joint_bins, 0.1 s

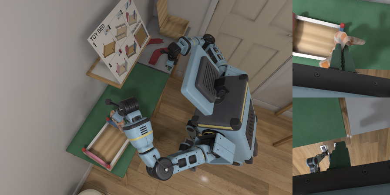R joints 131 55 -81 112 97 -101 57, 489 -274 870, 0 -1 -100, 0 -100 1, 0. L joints 151 47 -84 84 93 -95 30, 620 303 1050, 40 -6 -92, -15 -99 0, 4. Torso joints 256. Base. Camera 363 648 1965, 15 -48 -86, -92 -39 6

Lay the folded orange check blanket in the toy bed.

128 128 128 128 128 128 128 0 122 131 129 128 130 131 127 0 128 128 128 128
